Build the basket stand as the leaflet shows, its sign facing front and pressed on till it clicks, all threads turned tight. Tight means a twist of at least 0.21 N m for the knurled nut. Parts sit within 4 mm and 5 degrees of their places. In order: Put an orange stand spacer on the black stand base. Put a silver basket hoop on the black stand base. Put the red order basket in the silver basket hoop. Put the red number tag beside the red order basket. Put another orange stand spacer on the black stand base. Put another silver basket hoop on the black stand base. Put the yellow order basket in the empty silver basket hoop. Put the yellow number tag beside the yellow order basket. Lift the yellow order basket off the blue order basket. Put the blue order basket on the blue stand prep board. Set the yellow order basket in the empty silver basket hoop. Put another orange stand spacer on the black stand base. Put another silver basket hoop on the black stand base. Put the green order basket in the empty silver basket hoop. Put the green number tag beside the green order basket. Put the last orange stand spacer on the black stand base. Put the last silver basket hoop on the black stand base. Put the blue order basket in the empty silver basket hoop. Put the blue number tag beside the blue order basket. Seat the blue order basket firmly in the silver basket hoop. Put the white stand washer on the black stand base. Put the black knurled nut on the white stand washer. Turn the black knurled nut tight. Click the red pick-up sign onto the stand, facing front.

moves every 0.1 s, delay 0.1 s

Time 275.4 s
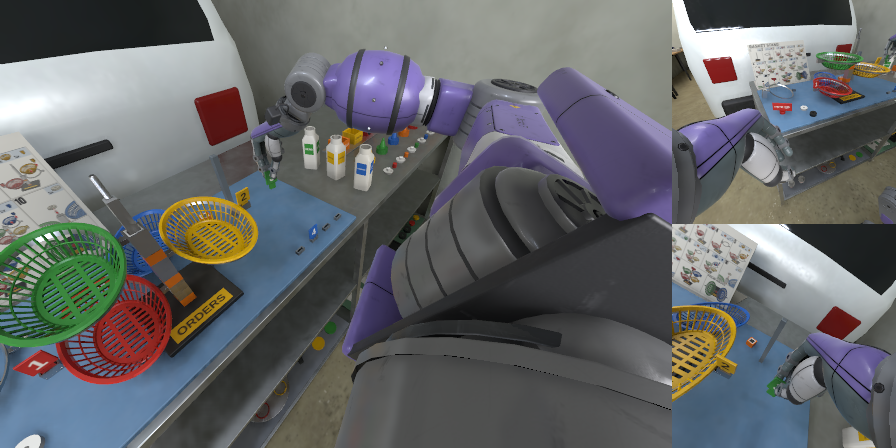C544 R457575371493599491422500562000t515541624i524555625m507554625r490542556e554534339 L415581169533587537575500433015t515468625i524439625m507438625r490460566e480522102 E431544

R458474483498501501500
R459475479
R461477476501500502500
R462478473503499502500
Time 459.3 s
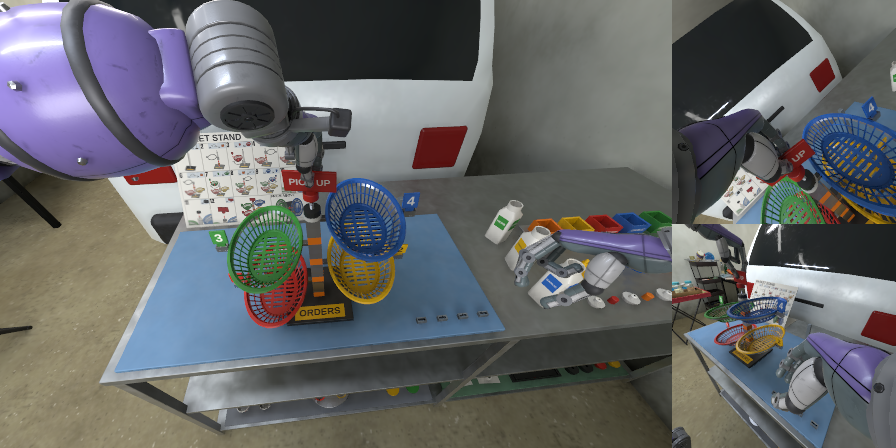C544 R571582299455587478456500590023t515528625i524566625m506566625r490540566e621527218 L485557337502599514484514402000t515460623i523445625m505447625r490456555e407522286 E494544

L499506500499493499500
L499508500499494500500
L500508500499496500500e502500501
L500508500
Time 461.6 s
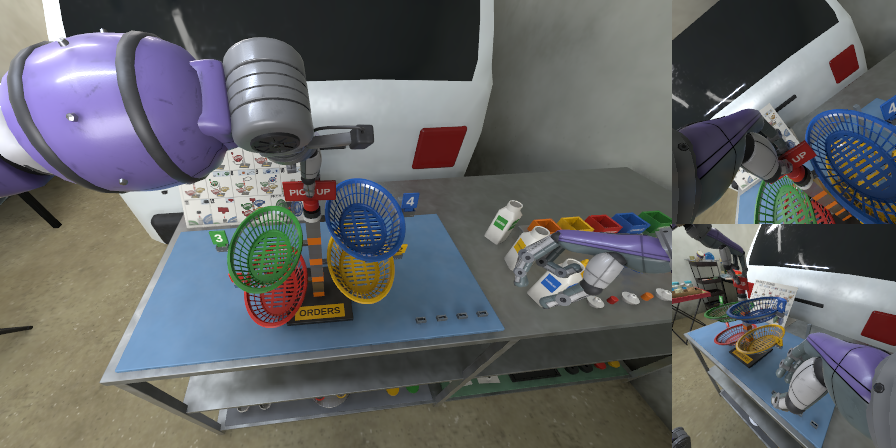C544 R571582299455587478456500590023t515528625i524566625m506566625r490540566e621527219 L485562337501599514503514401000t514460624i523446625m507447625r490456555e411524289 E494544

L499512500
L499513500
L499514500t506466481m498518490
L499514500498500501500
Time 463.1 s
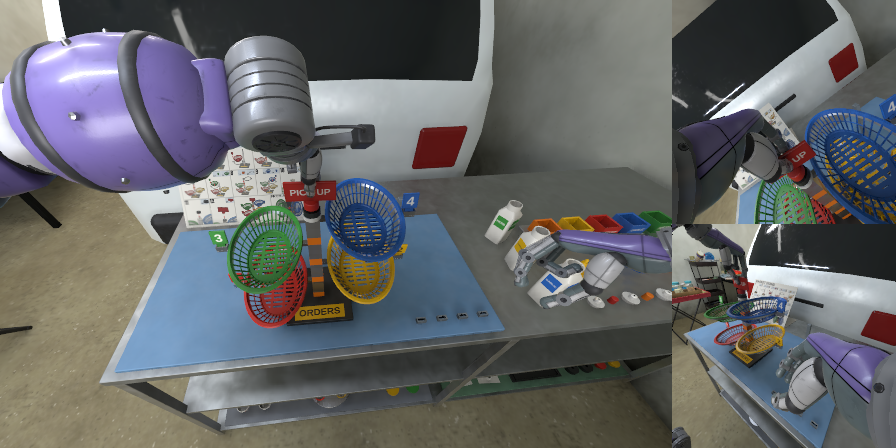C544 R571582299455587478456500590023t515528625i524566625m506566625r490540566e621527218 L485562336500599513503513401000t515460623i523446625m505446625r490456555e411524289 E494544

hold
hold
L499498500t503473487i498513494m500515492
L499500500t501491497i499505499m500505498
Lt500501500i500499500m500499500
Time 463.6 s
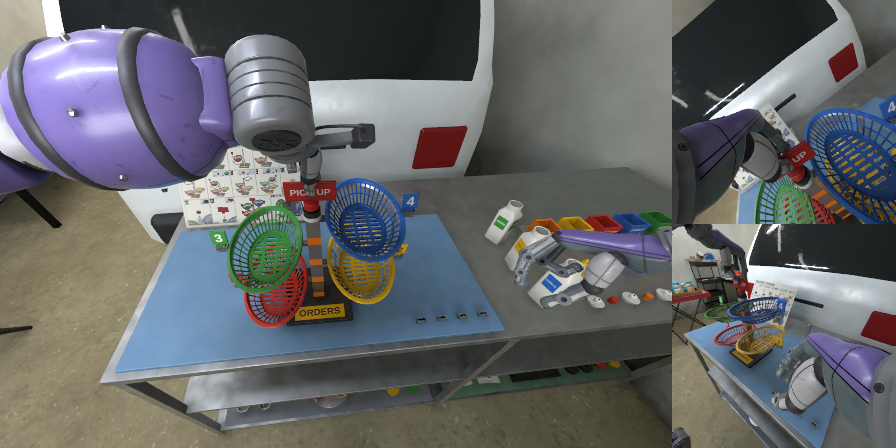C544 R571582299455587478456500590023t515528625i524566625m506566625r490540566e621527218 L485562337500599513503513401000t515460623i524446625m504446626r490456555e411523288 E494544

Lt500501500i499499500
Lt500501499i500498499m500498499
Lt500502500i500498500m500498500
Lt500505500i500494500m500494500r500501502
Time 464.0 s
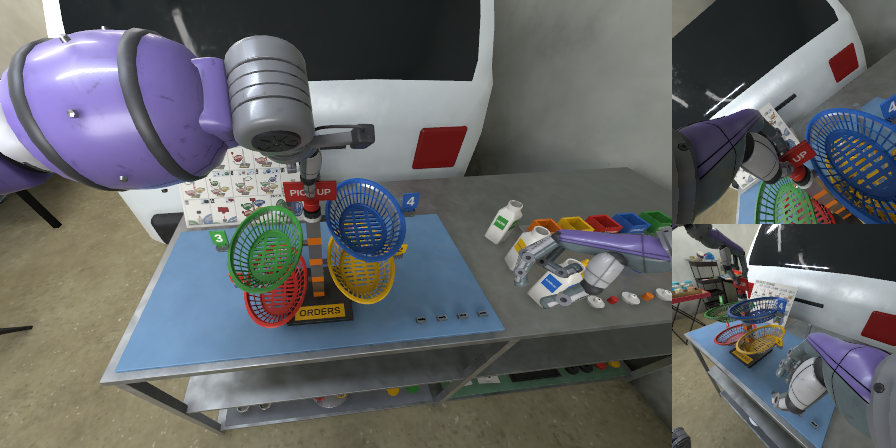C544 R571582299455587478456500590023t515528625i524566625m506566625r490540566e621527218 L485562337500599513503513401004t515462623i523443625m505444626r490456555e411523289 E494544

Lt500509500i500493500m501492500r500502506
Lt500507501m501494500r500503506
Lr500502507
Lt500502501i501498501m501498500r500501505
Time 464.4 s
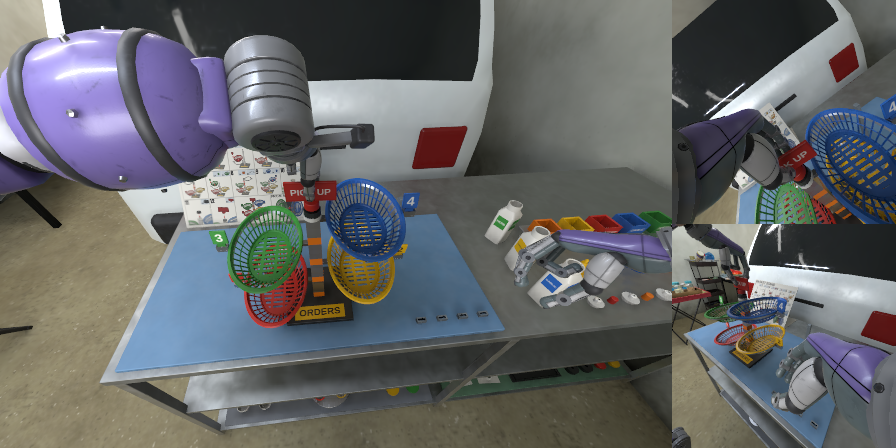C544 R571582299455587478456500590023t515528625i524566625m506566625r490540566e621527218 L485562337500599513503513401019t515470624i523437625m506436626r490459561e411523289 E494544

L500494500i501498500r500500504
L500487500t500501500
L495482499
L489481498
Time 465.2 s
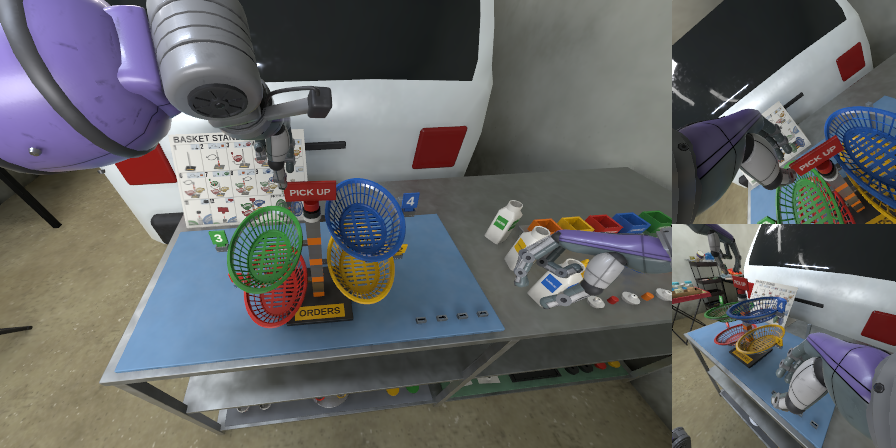C544 R571582299455586478456500590023t515528625i524566625m506566625r490540566e621527218 L474554335500599512504512401022t515472625i524434625m506435626r490459566e403520283 E494544

L452518495498498500500
L452522496497498500500
L453525496497499500500
L455527495497499499500
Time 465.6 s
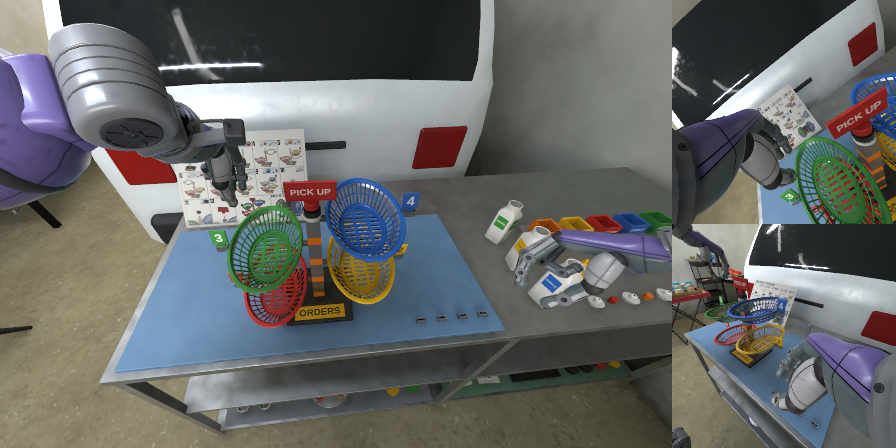C544 R571582299455587478456500590023t515528625i524566625m506566625r490540566e621527218 L451562333499600508507508401022t515472625i524434625m506435626r490459566e388525270 E494544

L466530496e482510473
L481530499499499500500
L493520501
L498508501
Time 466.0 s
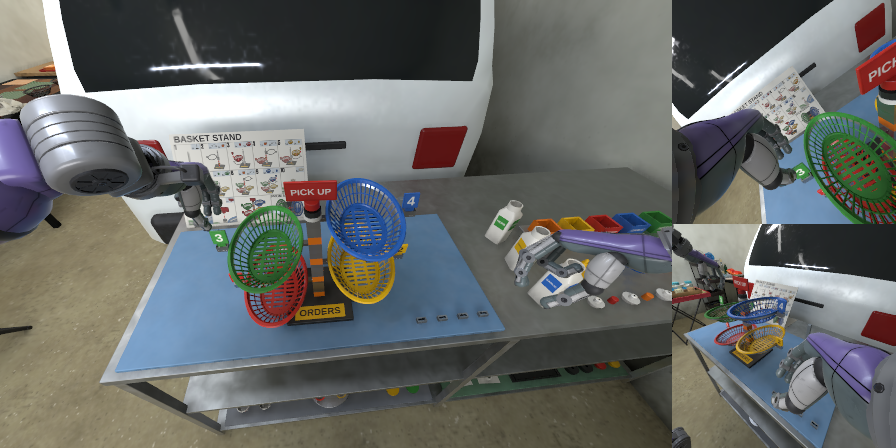C544 R571582299455587478456500590023t515528625i524566625m506566625r490540566e621527218 L439575332500600506508506400022t515472625i524434625m506435626r490459566e380531259 E494544

hold
hold
L500504500499500500500
L500509501497500500500
L500514502496500500500
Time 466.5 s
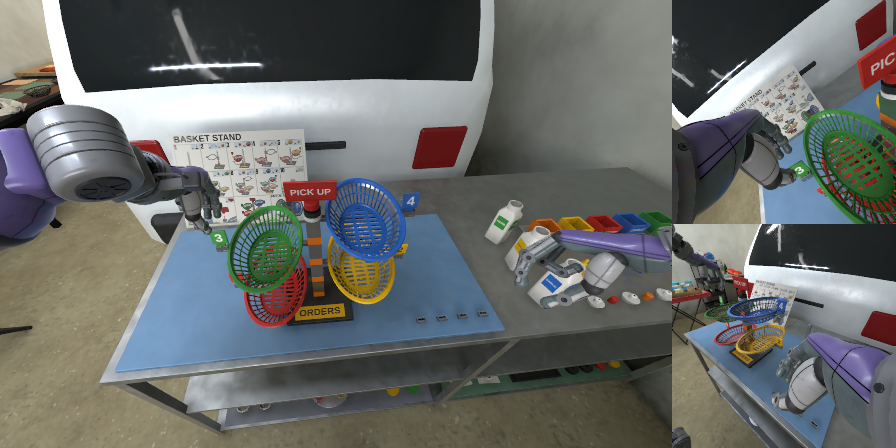C544 R571582299455587478456500590023t515528625i524566625m506566625r490540566e621527218 L438576332500600505508505400022t515472625i524434625m506435626r490459566e380532259 E494544

L499518502497500500500
L499517501498500499500
L500513500
L500509500
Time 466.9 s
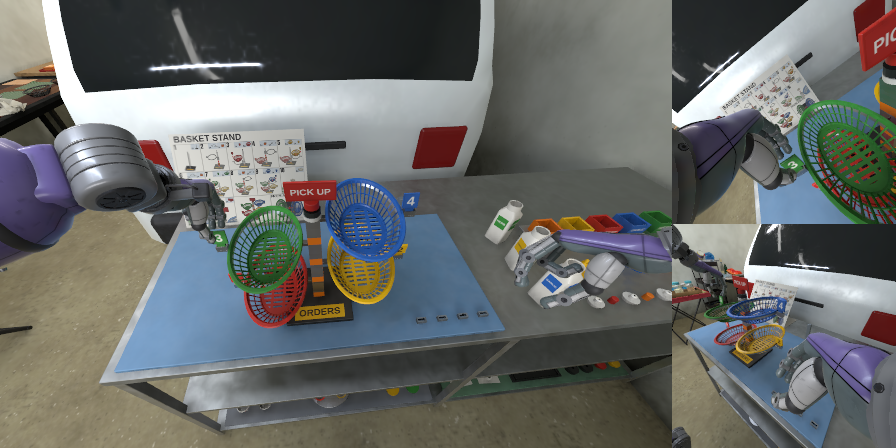C544 R571582299455587478456500590023t515528625i524566625m506566625r490540566e621527218 L438583332500600500508500400022t515472625i524434625m506435626r490459566e381534260 E494544

L500506500
hold
L500501500
hold
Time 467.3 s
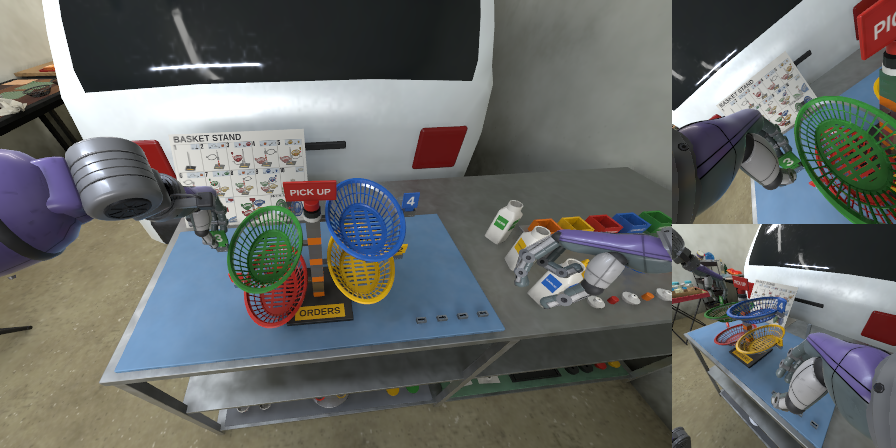C544 R571582299455587478456500590023t515528625i524566625m506566625r490540566e621527218 L438586332500600500508500400022t515472625i524434625m506435626r490459566e381535260 E494544

hold
Lt500494500i500504501m500506500
hold
Li500505500m500506500
Lt500495500i500507500m500505500
Lt500497499i499504499m500503499
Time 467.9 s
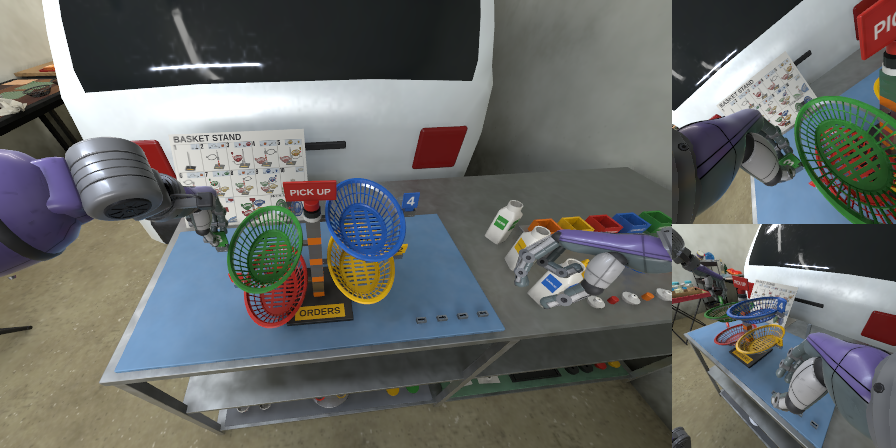C544 R571582299455587478456500590023t515528625i524566625m506566625r490540566e621527218 L438586332500600500508500400013t515466625i524438626m507440626r490459566e381535260 E494544

Lt501487496i498508498m499507497r500500498
Lt500498499i499503499m500502499r500500501
Lt501492498i499505499m500505499r500500499
Lt501487495i499508497m500507497r500500497
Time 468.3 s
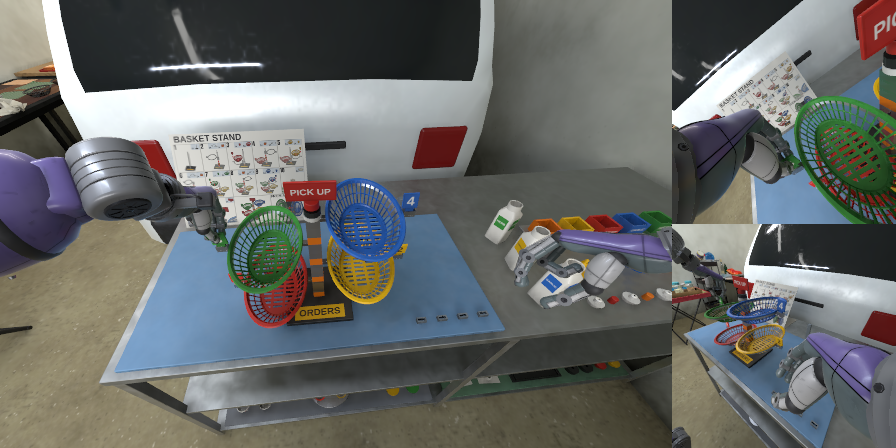C544 R571582299455587478456500590023t515528625i524566625m506566625r490540566e621527218 L438586332500600500508500400001t515461623i523444625m506445624r490459565e381535260 E494544

Lt501486495r500500497
Lt501488496i499507498m499506497r500500497
Lt501491497i499505499m499505498r500500497
Lt501493498i499504499m499504499
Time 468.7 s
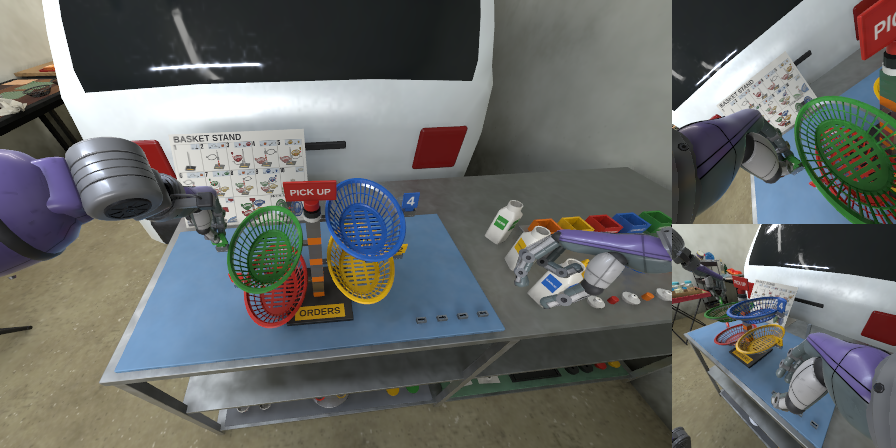C544 R571582299455587478456500590023t515528625i524566625m506566625r490540566e621527218 L438586332500600500508500400000t515460623i523446625m507446625r490459562e381535260 E494544

Lt500494498i500503499m500503499r500499497
Lt500496499i500502499m500502499r500499497
Lt500498499i500501499m500501499r500500499
Lt500499500i499500500m499500500r500501502
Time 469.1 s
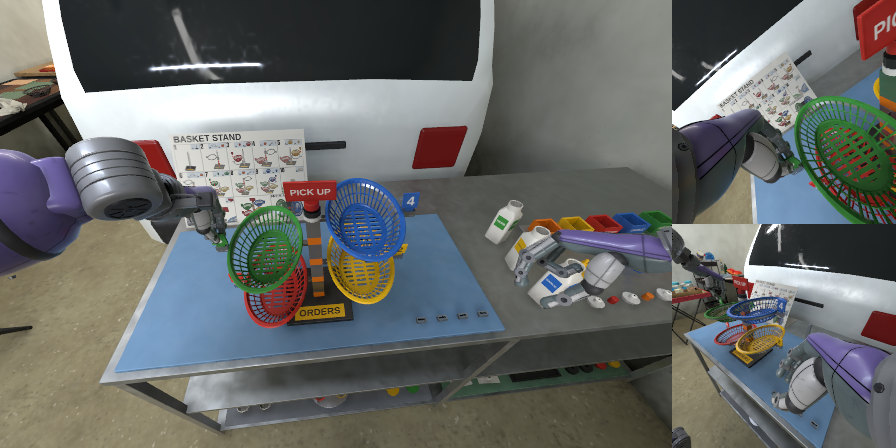C544 R571582299455587478456500590023t515528625i524566625m506566625r490540566e621527218 L438586332500600500508500400000t515461624i524445625m506445625r490459559e381535260 E494544

Lt500501500i500499500m500499500
Lt500501500i500498500m500498500
Lt500502500i500498500m500498500
Lt500503500i500497500m500497500
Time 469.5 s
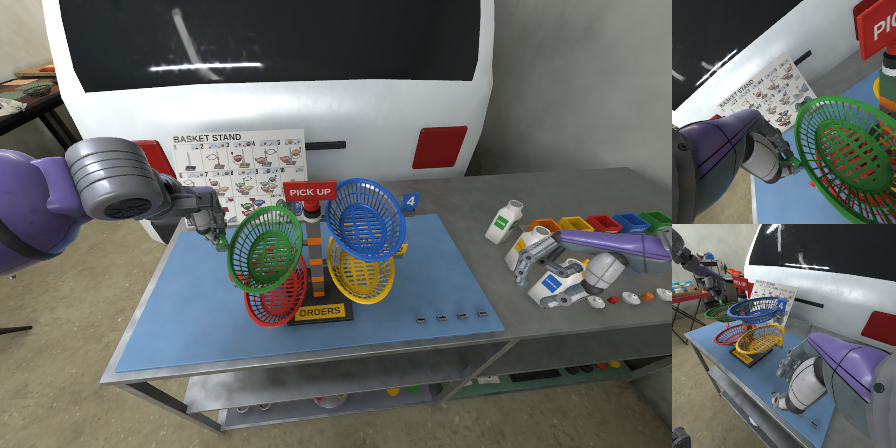C544 R571582299455587478456500590023t515528625i524566625m506566625r490540566e621527218 L438586332500600500508500400004t515462624i523444625m506444625r490460560e381535260 E494544

Lt500506500i500493500m500493500r500500502
Lt500506500r500500504
Lr500500504
Lr500500503
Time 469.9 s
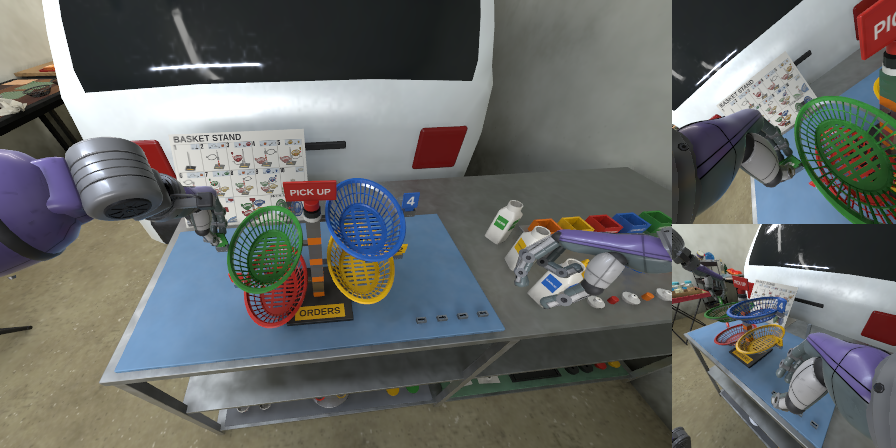C544 R571582299455587478456500590023t515528625i524566625m506566625r490540566e621527218 L438586332500600500508500400014t515467624i523438625m506438625r490460562e381535260 E494544

Lr500500502
hold
hold
R493495506501502498500t500501500i500499500m500499500 L500494500
R485490514502504495500 L500487500
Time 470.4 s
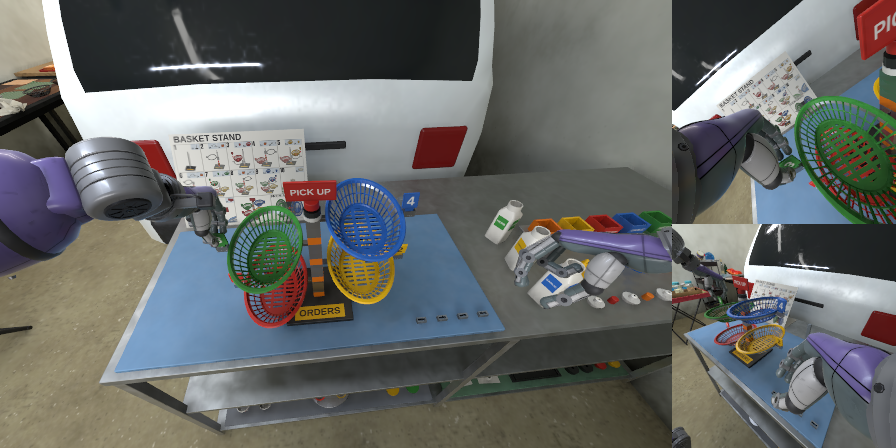C544 R570582299455587479457500590023t515528625i524566625m506566625r490540566e621527218 L438586332500600500508500400018t515469624i523436625m506436625r490460566e380535260 E494544

R476484522503506492500 L496482496499501499500t500501500
R470479528503507489500 L492482489499502497500
R466476531504508488500 L485488478499504494500
R465476532505509489500 L478496468499506490500
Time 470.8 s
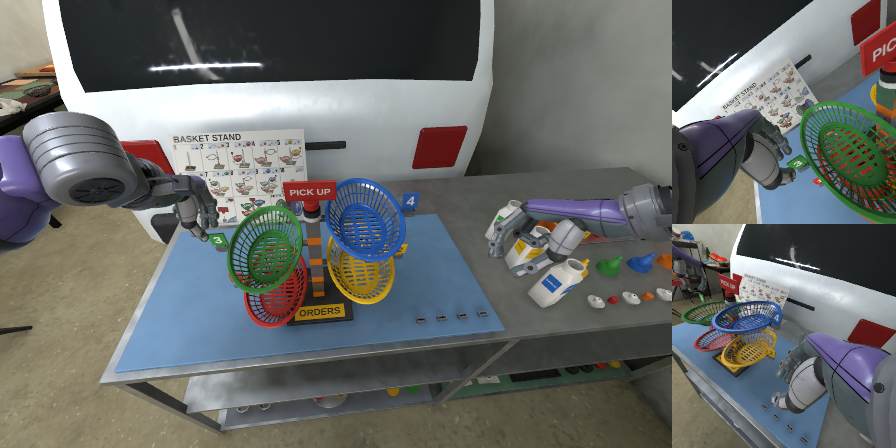C544 R560575310466593486465502594022t515528624i524565625m506565625r490540566e621526227 L436578329504600500506499400019t515470624i523436625m506436625r490460566e379533257 E494544

R466477531505509489500 L474502463499507488500
R466476531505509489500 L472503460499507488500
R467477531505509489500e480506564 L473504460499507488500
R466477533505509489500e473501566 L472505459499508487500
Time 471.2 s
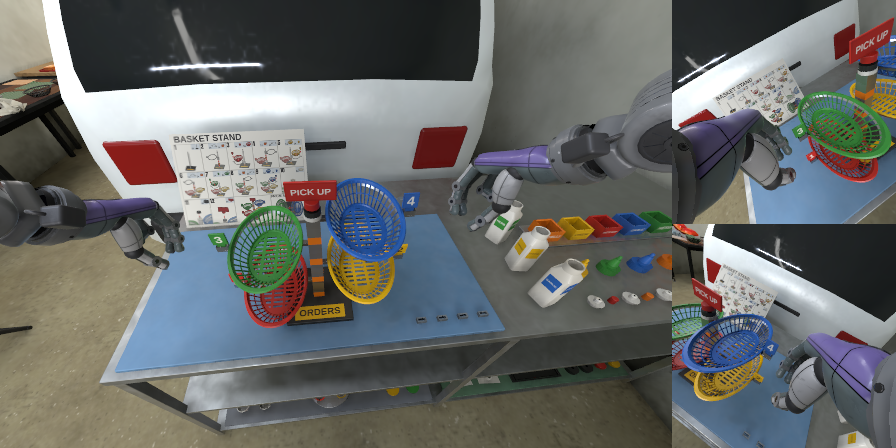C544 R546564324481598496478499598022t515528624i524565625m506565625r490540566e619530250 L425579313520598497495498400019t515470624i523436625m506436625r490460566e370532232 E494544

R466477532505508488500e466496564 L472505459498508487500
R468481529504508489500 L471504460498507487500
R477497521503506492500 L472505460498507487500e508497453
R488511512502503495500 L473505462499507488500
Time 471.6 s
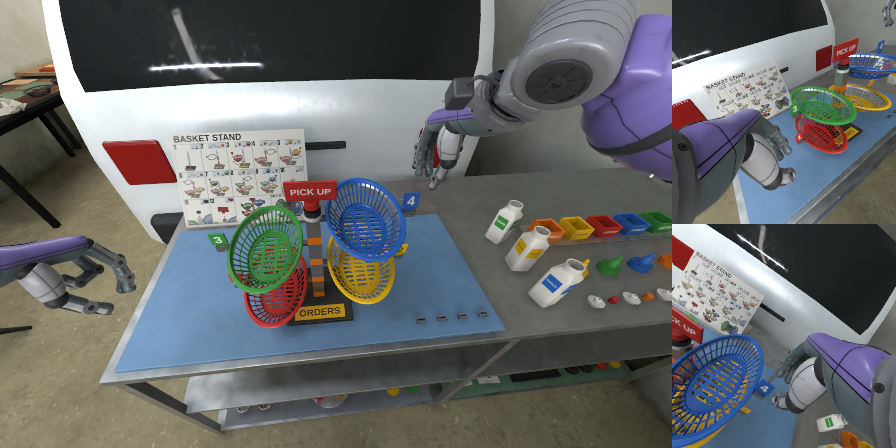C544 R532556338496600504489496599022t515529624i524565625m506565625r490540566e605529278 L414581295537592492484498401019t515470624i523436625m506436625r490460566e370529206 E494544

R497512504 L480503469500506490500
R500506501 L486503478499505493500
L492501489499503496500
hold
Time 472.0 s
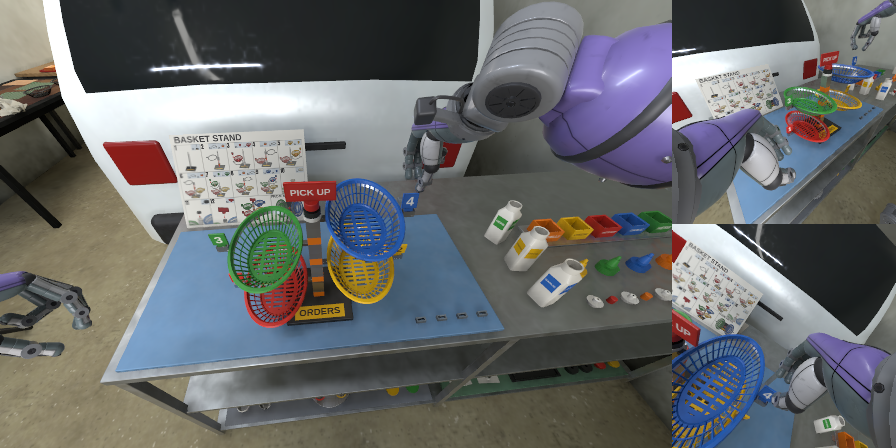C544 R531560340499600505491495599022t515529624i524565625m506565625r490540566e601530283 L406582283548587488476500403019t515470624i523436625m506436625r490460566e373529193 E494544

hold
hold
R501504500499500500500
R501509500498500500500
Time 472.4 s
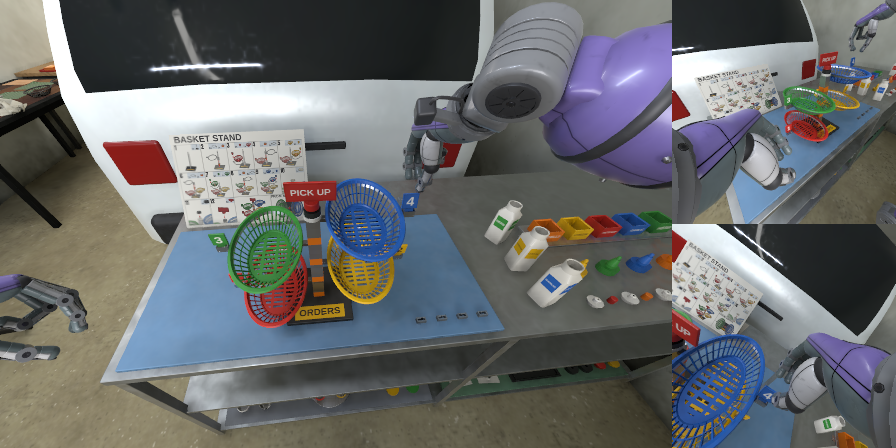C544 R531560340499600505491495599022t515529624i524565625m506565625r490540566e601530282 L406582283549586488475500403019t515470624i523436625m506436625r490460566e374530193 E494544

R500514501497500500500
R500517502497501500500
R500516501498501500500
R500513500499500499500
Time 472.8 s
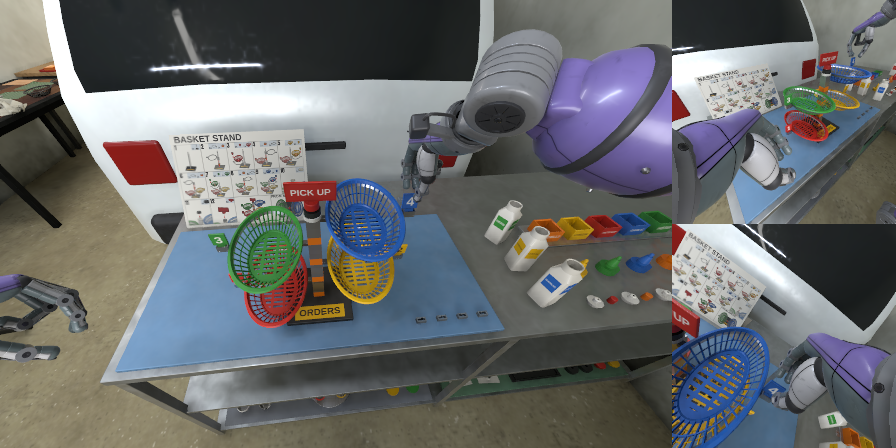C544 R531567341500600501492499600022t515529624i524565625m506565625r490540566e600532283 L406582283549586488475500403019t515470624i523436625m506436625r490460566e374530193 E494544

R500509500
R500506500
hold
hold
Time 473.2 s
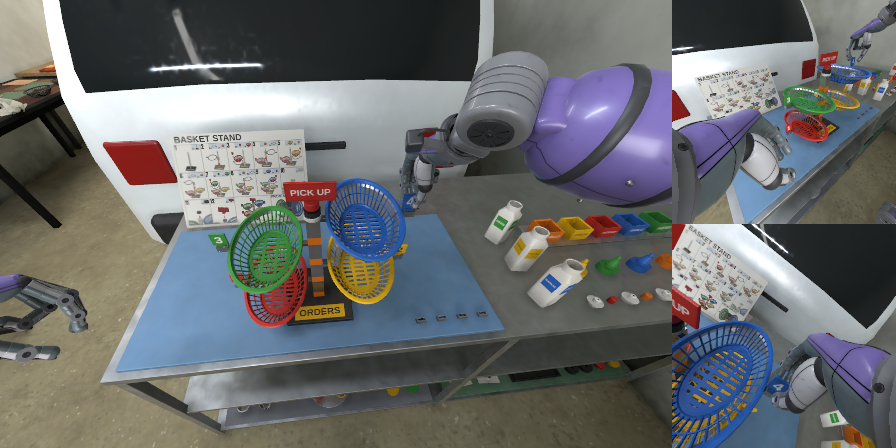C544 R531570341500600500491500600022t515529624i524565625m506565625r490540566e600534283 L406582283549586488475500403019t515470624i523436625m506436625r490460566e374530193 E494544

R500500500
hold
Rt500503500i500498500m500497500
Rt500505500i500496500m500495500
Rm500495500
Rt500505500i500496500m500495500
Rt500505500i500496500m500495500
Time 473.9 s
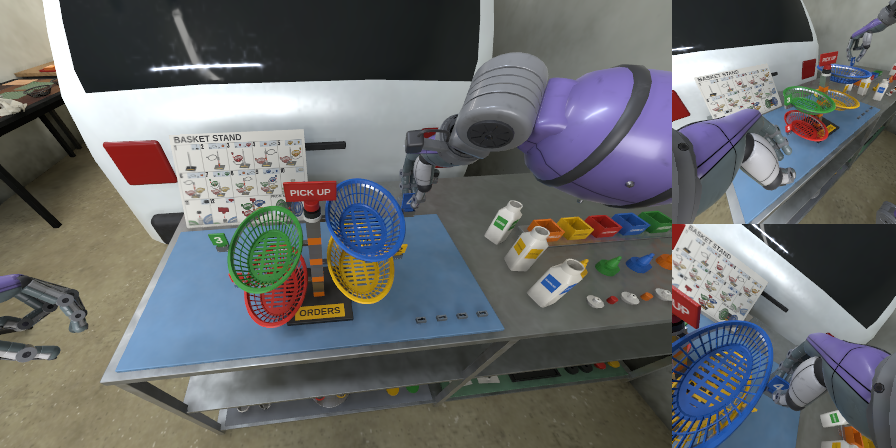C544 R531570341500600500491500600013t515533625i524561625m506560625r490540566e600534283 L406582283549586488475500403019t515470624i523436625m506436625r490460566e374530193 E494544

Ri500496500
Rt500501500i499500500m500499500
Rt500506498i499498499m500497498
Rt499501500i500498500m500499500
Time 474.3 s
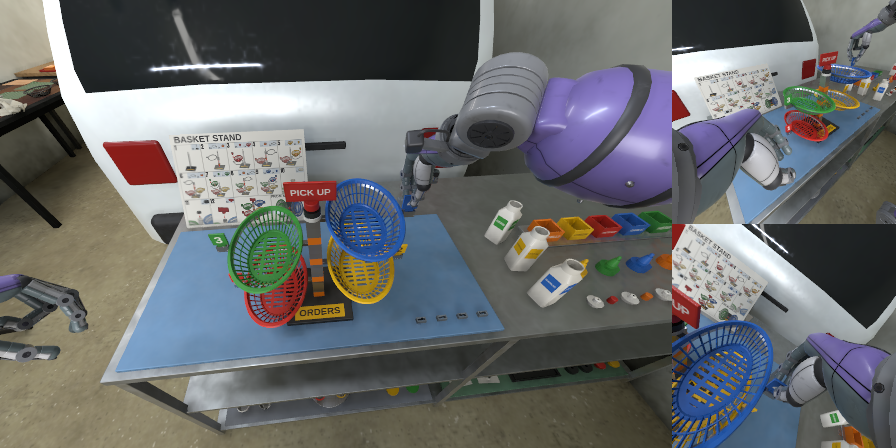C544 R531570341500600500491500600006t516537625i524558625m506557625r490540566e600534283 L406582283549586488475500403019t515470624i523436625m506436625r490460566e374530193 E494544

Rt500503499i500498500m500498499
Rt501508497i499497499m500496498r500500498
Rt501513495i499495498m500494497r500500497
Rt501510496i499496498m500495498
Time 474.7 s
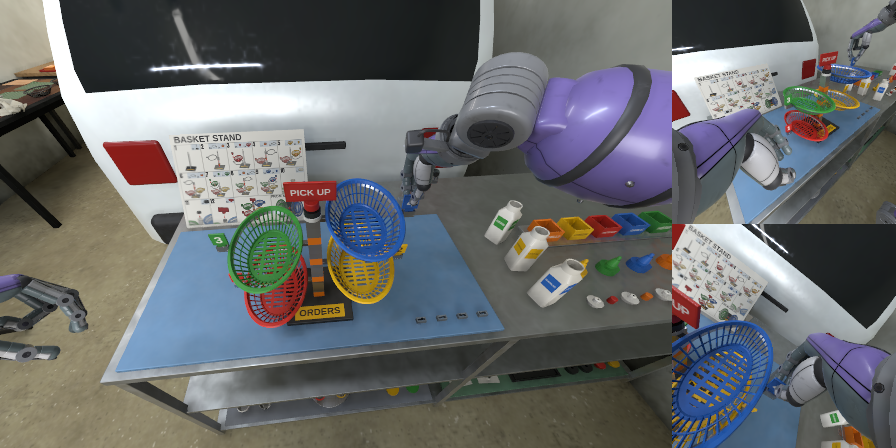C544 R531570341500600500491500600001t516540623i523556625m506555624r490540565e600534283 L406582283549586488475500403019t515470624i523436625m506436625r490460566e374530193 E494544

Rt500506498i500497499m500497499
Rt500502500i500499500m500499500r500500501
Rt500499500i500501500m500501500r500500502
Rt500498500i500502500m500502500
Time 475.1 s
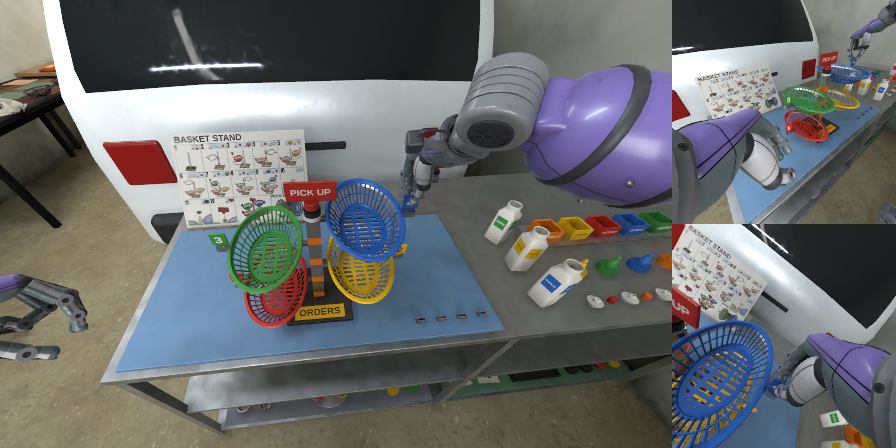C544 R531570341500600500491500600001t515540624i524556625m507555625r490540563e600534283 L406582283549586488475500403019t515470624i523436625m506436625r490460566e374530193 E494544

Rt500498500i500502500m500502500
Rt500497500i500503500m500503500
Rt500494500i500506500m500506500
Rt500492500m500507500r500500501
Rt500493501i500505501
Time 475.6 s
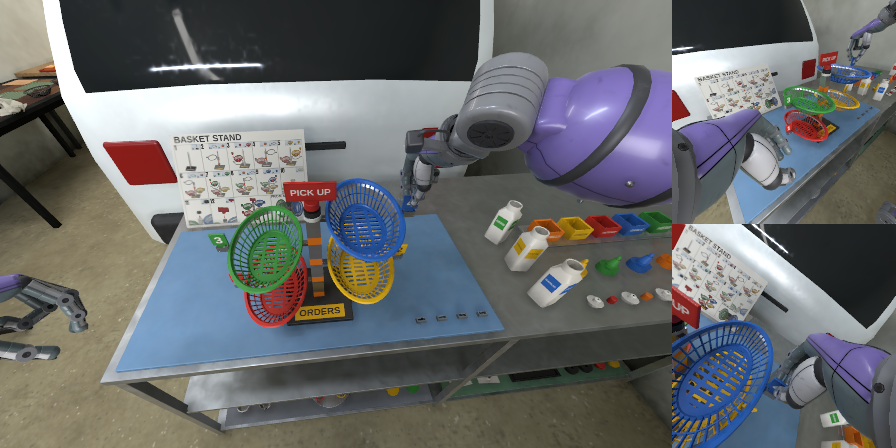C544 R531570341500600500491500600008t515536624i524560625m507559625r490540565e600534283 L406582283549586488475500403019t515470624i523436625m506436625r490460566e374530193 E494544

hold
Rm500502501
Rt500499500
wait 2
R500493500
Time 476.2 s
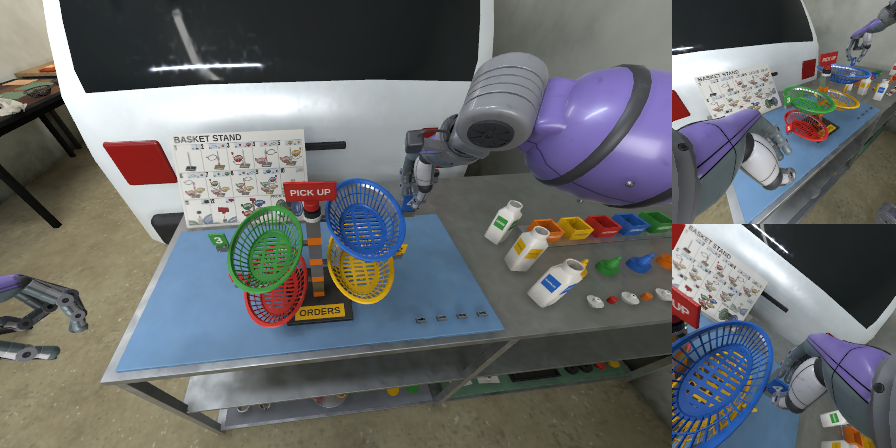C544 R531570341500600500491500600021t515529624i524565626m507565626r490540566e600534283 L406582283549586488475500403019t515470624i523436625m506436625r490460566e374530193 E494544

R501486500500500501500
R503483497500501503500
R507484492500502506500
R513491486500503510500
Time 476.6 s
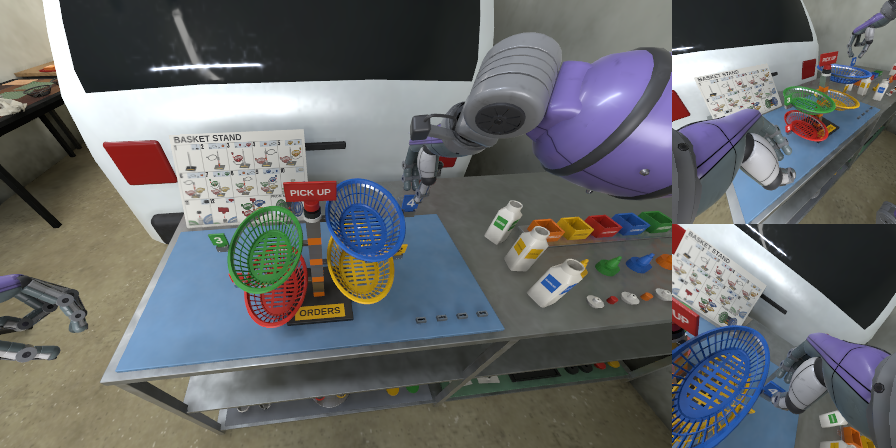C544 R531566340499600500492500600022t515529624i524565626m507565626r490540566e601533282 L406582283549586488475500403019t515470624i523436625m506436625r490460566e374530193 E494544

R519500481501504514500
R521509480501504516500
R519514484501504517500
R515519491500503517500
